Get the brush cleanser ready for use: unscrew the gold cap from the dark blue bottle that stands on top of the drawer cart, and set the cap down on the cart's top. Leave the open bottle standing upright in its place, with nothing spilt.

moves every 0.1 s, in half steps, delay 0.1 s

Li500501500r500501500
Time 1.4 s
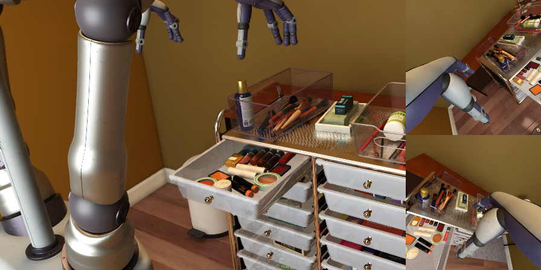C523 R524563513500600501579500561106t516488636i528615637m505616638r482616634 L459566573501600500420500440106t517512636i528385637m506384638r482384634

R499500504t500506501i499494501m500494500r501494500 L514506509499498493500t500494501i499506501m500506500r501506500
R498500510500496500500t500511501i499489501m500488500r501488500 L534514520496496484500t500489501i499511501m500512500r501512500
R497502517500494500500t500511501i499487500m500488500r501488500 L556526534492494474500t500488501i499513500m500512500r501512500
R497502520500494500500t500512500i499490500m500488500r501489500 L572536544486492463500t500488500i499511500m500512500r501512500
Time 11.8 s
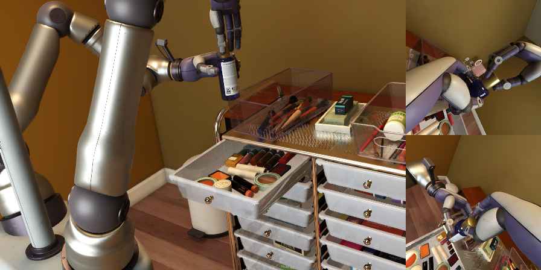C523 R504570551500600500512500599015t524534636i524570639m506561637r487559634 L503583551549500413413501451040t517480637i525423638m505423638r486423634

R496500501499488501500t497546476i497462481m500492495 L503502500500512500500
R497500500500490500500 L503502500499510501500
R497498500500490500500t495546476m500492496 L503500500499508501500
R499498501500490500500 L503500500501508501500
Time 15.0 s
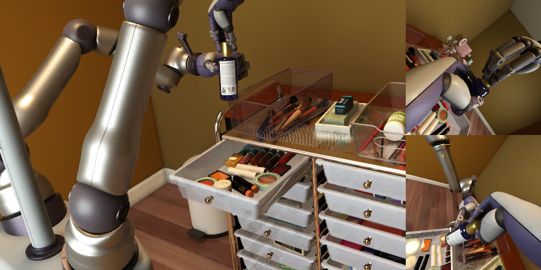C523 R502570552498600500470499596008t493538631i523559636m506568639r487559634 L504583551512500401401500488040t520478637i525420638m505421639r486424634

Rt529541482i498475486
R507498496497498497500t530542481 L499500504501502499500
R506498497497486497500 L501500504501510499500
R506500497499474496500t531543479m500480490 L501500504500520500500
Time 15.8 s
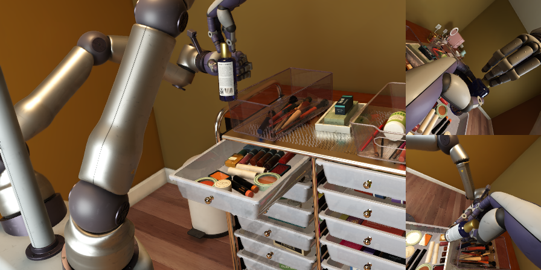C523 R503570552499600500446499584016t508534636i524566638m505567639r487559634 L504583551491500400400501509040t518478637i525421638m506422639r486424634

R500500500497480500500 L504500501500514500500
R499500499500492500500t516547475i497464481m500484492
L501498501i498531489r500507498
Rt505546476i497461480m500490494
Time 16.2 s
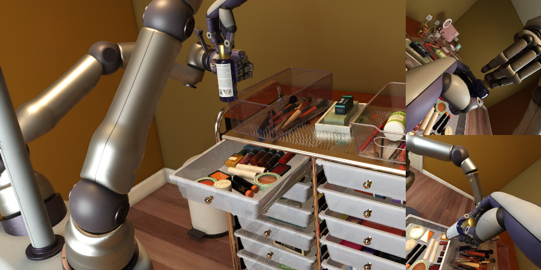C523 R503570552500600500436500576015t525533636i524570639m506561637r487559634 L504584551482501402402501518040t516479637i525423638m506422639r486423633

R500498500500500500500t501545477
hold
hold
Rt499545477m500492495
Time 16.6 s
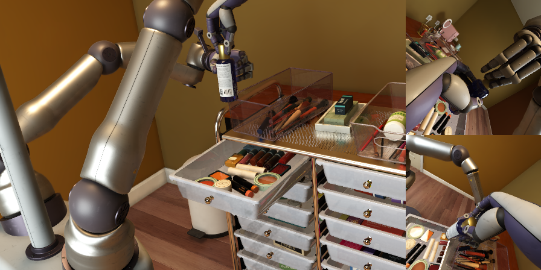C523 R503570552500600500435500576015t527534636i524570639m505561637r487559634 L504584551482501402402501518040t515479637i525423638m506422639r486423633

R500498500500500500500 Lt505445475r500506499
Rt498545478
hold
hold
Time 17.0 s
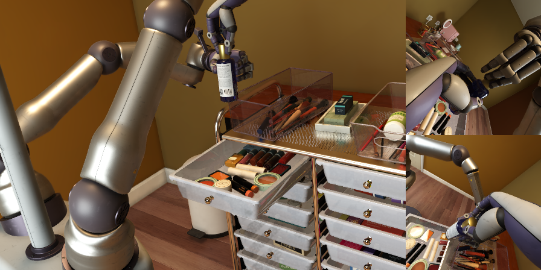C523 R503570552500600500435500576015t525534636i524570639m505562637r487559634 L504583551483501402402501517040t515479637i525422638m505422639r486423633

R500498500500500500500t498544478
hold
R500500500
hold
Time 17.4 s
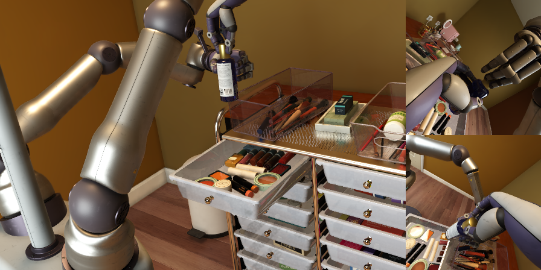C523 R503570552501600500435501576016t522534637i524570639m505563638r487559634 L504583551483501401401501517040t516479637i525422638m505422639r486423633

Rt499544478m500488494 Lt506445475m500520491
Rt498526491i498477491m500493497
Rt500503500i500498500m500499500
Rt501499500i500501500m500500499r500501500
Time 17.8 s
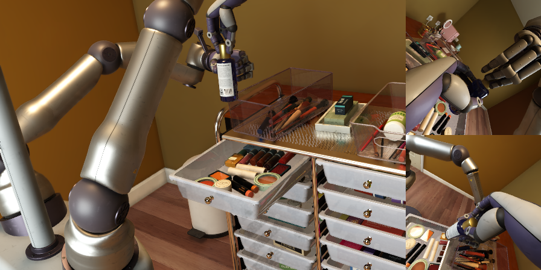C523 R503570552501600500435501576017t521534637i524570639m505564638r487559634 L504583551483501401401501517040t516479637i525422638m505422639r486423633

Rt501499499i500501499m500501499r500502500
Rt501499499i500501499m500502499r500503500
Rt501498500i500501500m500502500r500503500
Rt498494500i501505500m500509500r499511500
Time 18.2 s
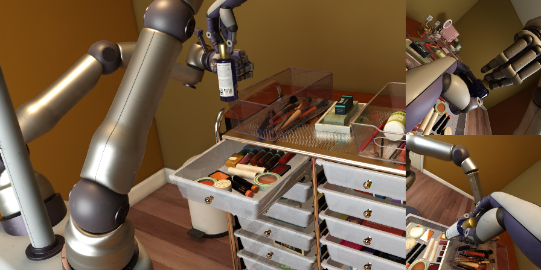C523 R503570552501600500435501576022t522531636i524574639m505566638r487562634 L504583551483501401401501517040t516479637i525422638m505422639r486423633

Rt496491500i501511499m500516499r498519500
Rt496492500i501509499m500518499
Rt497496500i500503499m500508500
Rm500500501 Lt507445475r500506499
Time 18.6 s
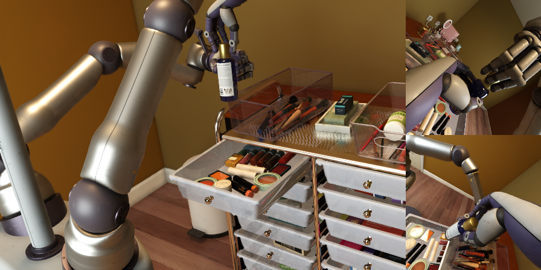C523 R503570552500600500435501576044t518523637i525583638m506583637r486580634 L504583551483501401401501517040t516479637i525422638m506422639r486423633

Ri500498500m500497500
Rt499500500i500498500m500498500
Ri500499500
hold
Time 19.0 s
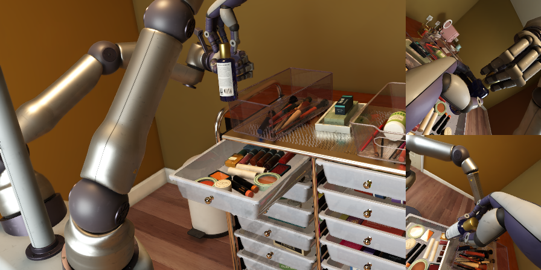C523 R503570552500600500435500576043t517522637i525581638m505581638r486581634 L504583551483501401401501517040t516479637i525422638m506422639r486423633

hold
R497500500499522501500t500499500i500501500m500501500r500501500 L499498501500490500500
R494500497499542501500 L497498503503480500500
R494498497501556499500 L494496503504470499500
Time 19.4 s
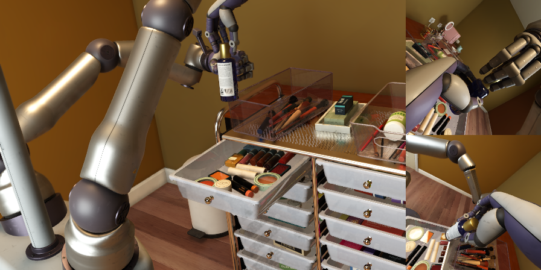C523 R503570552500600499444501583043t517522637i525581638m505582638r485582634 L504583551488501401401501512040t516479637i525422638m506422639r486423633

R499500501501564499500 L496498501507464499500
R497500500501570499500 L492496500507460499500
R499500499501572499500 L493498501508460500500
R497498500501572499500 L492498500507462501500
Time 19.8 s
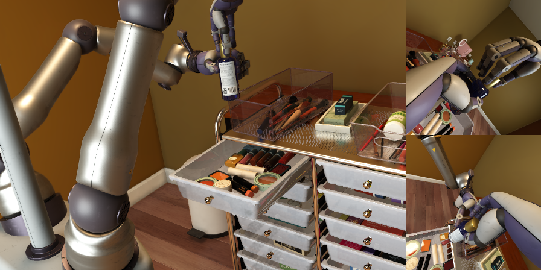C523 R502571552499600499482501598044t517521637i525582638m505582638r485582634 L504583552511504401401502489040t516479637i525422638m505422639r486423633

R499500501503570497500 L492498500507462501500
R499500501503570497500 L493498499506460500500
R499498499501572499500 L493498496504460501500
R501498501501572499500 L494500497501460501500
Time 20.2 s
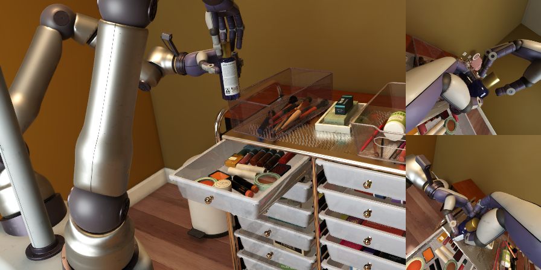C523 R502571552499600500541500591044t517521637i525582638m506582638r485582634 L503583552543509410410503457040t516479637i525422638m505422639r486423633

R501500501500572497500 L494498497500460500500
R500500503500572497500 L494498494500462500500
R499500501500572500500 L496496493500462500500
R500500500500570500500 L497496494500460500500
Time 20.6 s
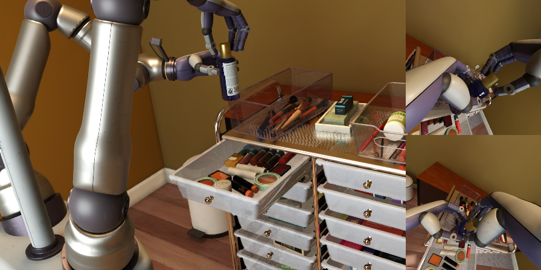C523 R502571552500600500582500558044t517521637i525582638m505582638r485582634 L503583552568510427426502432040t516479637i525422638m506422639r486423633

R503500500500572500500 L497496494500460500500
R503500500500572500500 L499496493501460499500t508445475m500521491r500506499
R500500500499570499500 L499496493501460499500
R499500499499570499500 L500496492500460500500
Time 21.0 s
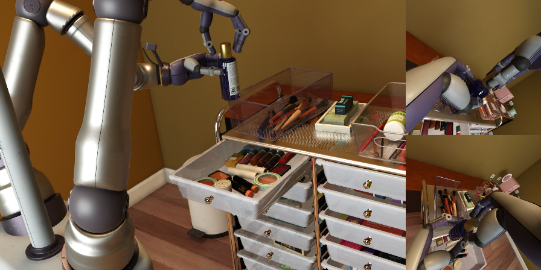C523 R502571552499600501600501508044t517521637i525582638m505582638r485582634 L502584552586510450450502414040t517479637i525422638m506422639r486423633

R500502500500570500500 L501494493499460499500
R500502500500558500500 L503496494500468497500
R500502500499546501500 L501496496501474499500
R500502500499526501500 L503496497
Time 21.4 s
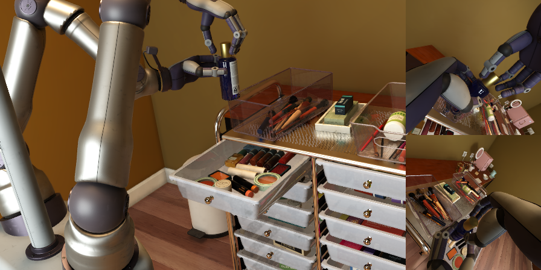C523 R502571552500600501594500465044t517521637i525582638m505582638r485582634 L502584552596510472472502404040t518479637i525422638m505422638r486424633

L503498500499496499500
R500500500 L501498501
hold
hold
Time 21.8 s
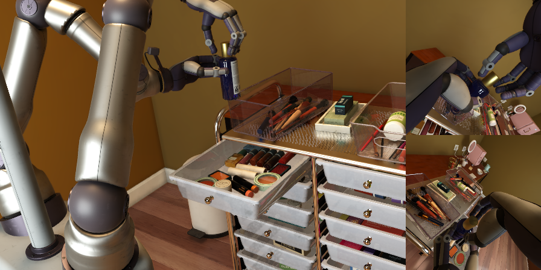C523 R502571552500600501589500455044t517521637i525582638m505582638r485582634 L502583552597510478478502402040t518479637i525422638m505422638r486424633

Lt505445475i498531488r500505499
L500498500
hold
L500498500
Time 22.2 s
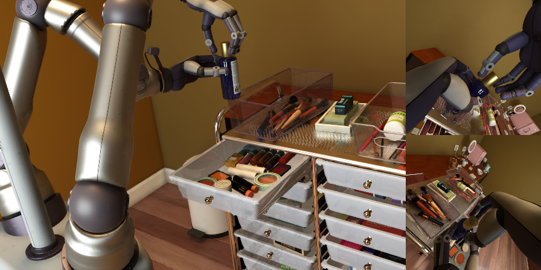C523 R502571552500600501589500455044t517521637i525582638m505582638r485582634 L502583552597510478478502402040t518479637i525422638m505422638r486424633

hold
L500498500
hold
R501500501t500505500i500495500m500495500r501494500
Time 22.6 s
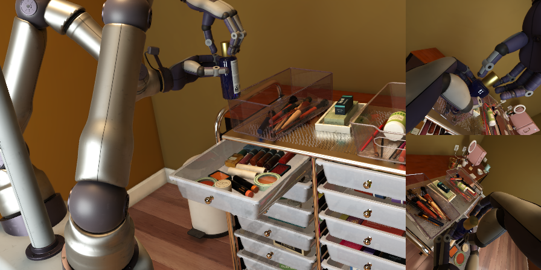C523 R502571552500600501589500455044t517521637i525582638m506582638r485582634 L502583552597510478478502402040t518479637i525422638m505422638r486424633

R506500503
R508500503i500495500m500495500r501494500
R508500503t500504500i500495500m500495500r501494500 Lt504445475r500505500
R506500503i500495500m500495500r501494500
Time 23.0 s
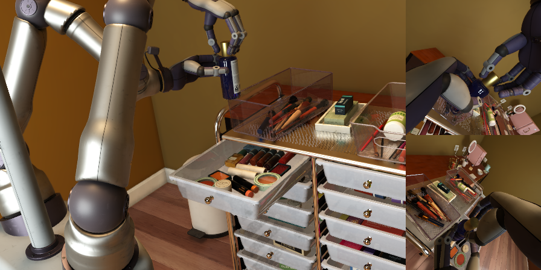C523 R503571552500600501589501455035t517526637i525577638m506577638r486576634 L502583552597510478478502402040t518479637i525422638m505422638r486424633

R503500503t500503500i500495500m500495500r501494500
Rt500504500i500495500m500495500r501494500 Lr500507499
Ri500495500m500495500r501494500
Rt500499500i500495500m500495500r501494500
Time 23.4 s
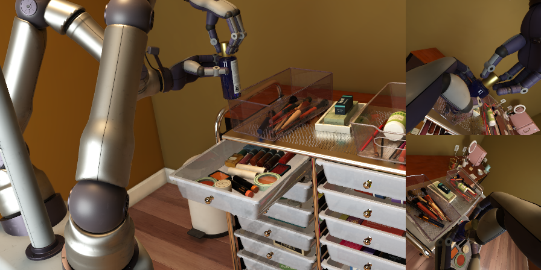C523 R504571553500600501589500455024t517529637i524570638m505570638r487568634 L502583552597510478478502402040t517479637i525422638m505422638r486424634

Ri500495500m500495500r501494500
Rt500504499i500499499m500499499r500499500
Rt501513498i500497499m500499499
R499500501500492500500t501519495i500494497m500498498 L501498501500504500500
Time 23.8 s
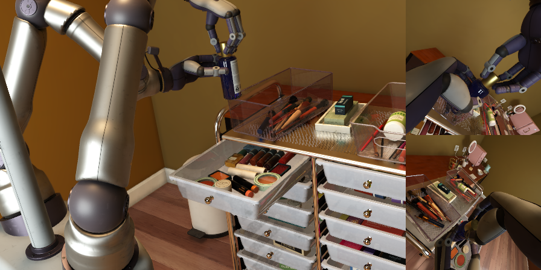C523 R504571553500600501589500455023t517528637i524567638m505568638r487562634 L502583552597509478478502402040t517479637i525422638m505422638r486424634

R499500501500474500500t501519495i499492497m500495498 L503500503500514500500
R500498500500454500500i499490497m500493498r500499500 L501500504500526500500
R500498500500440500500t500516496i499489497 L501498507500534500500
R497500500500432500500m500493497 L501500507500538500500
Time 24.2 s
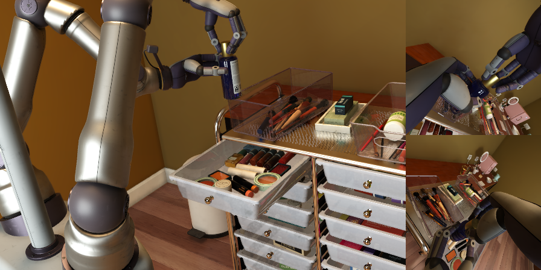C523 R504571553500600500598500478020t517532636i524568638m506569638r487563634 L503583552593510465465502406040t517479637i525422638m506422638r486424634

R497500500500428500500 L503500509500540500500
R497500500501428501500 L503500509500540500500
R497500500501430501500 L504500507500540500500
R497500500500428500500 L504500507499540499500
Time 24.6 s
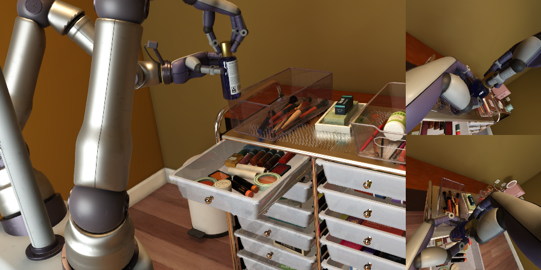C523 R504571553500600500597500524020t517532637i524567638m506568638r487563634 L503583552581510443442502418040t517479637i525422638m506422638r486424634

R497500500500428500500 L506498509499540499500t504445475m500521490r500508498
R499500499501430501500 L506498506500540500500
R499500499500430503500 L506500506500540500500
R499500499499428501500 L506500506499540499500
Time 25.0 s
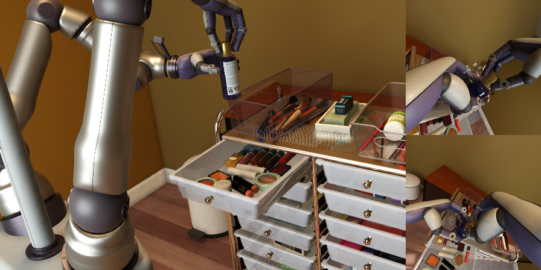C523 R503571553500600500566500575020t517532637i524567638m505568638r487563634 L503583552558510419419502442040t517479637i525422638m506422638r486424634

R500500500500428500500 L508498506499540499500
R500500497501428501500 L508498503500540500500
R500500497500428500500 L507500504500540500500
R500500497499428501500 L507500504499540499500
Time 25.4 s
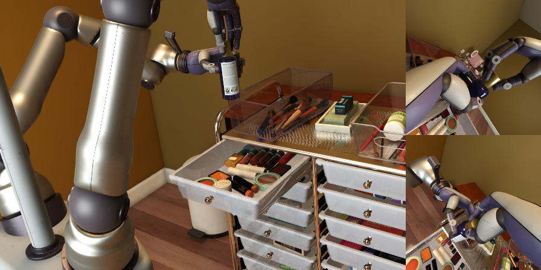C523 R503570553500600500526500597019t517532637i524567638m506568638r487562634 L504583553535510407406502465040t517479637i525423638m506422638r486424634

R499502499499428501500 L508500503497540500500
R500502497499428501500 L510500502497540500500
R500500497499428501500 L507500501499540499500
R501502499499434501500 L507500501500536500500
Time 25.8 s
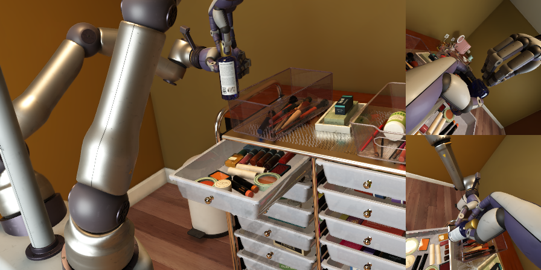C523 R502570552500600500466500594020t517532637i524567638m506569638r487562634 L504583553502510400400502498040t517479637i525422638m506422638r486424634

R500502497499446501500 L507500501500528500500
R501496496497464503500 L506500500499520499500
R500488497496482501500
R500488497497496500500
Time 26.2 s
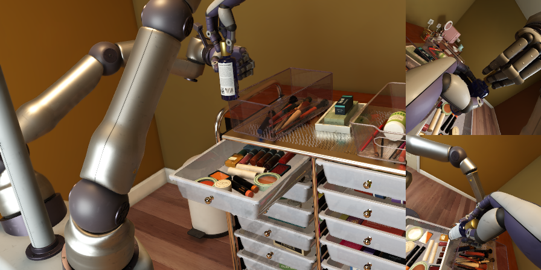C523 R502569552500600501436499577020t516532637i524567638m505569638r487562634 L505583553483510402402502518040t517479637i525422638m506422638r486424634

R499494499
L500498500
hold
hold
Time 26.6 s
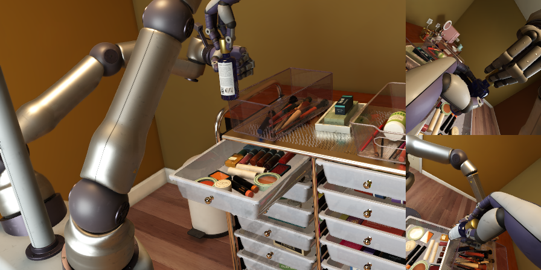C523 R502568552500600500436500577019t516532637i524567638m506569638r487562634 L505583553483510402402502518040t517479637i525422638m506422638r486424634

R500492500
R501484499
R504480499500502500500
R507480496500504500500
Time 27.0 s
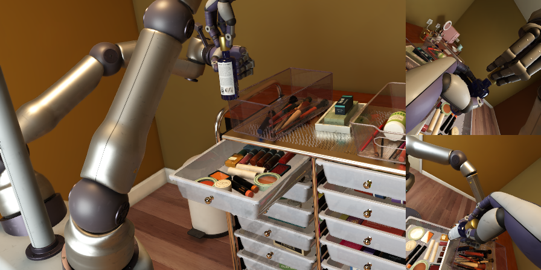C523 R502566552500600500436500577020t516532637i524567638m505569638r487562634 L505583553483510402402502517040t517479637i525422638m506422638r486424634

R517486486500512500500
R531494475500520500500
R547502465500528500500
R558510462500534500500t503516495m500492497
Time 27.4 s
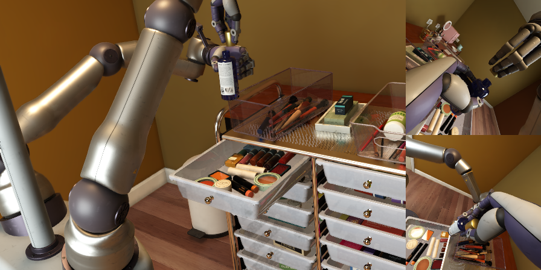C523 R508563548500600500445500584020t516532637i524567638m506569638r487562634 L505583553483510402402502517040t517479637i525422638m505422638r486424634

R568526467500540500500 L500498500500494500500
R572542474500544500500 L499498501500488500500
R572556482500546497500 L496498501500482500500
R569564491500546497500 L494500500499476499500
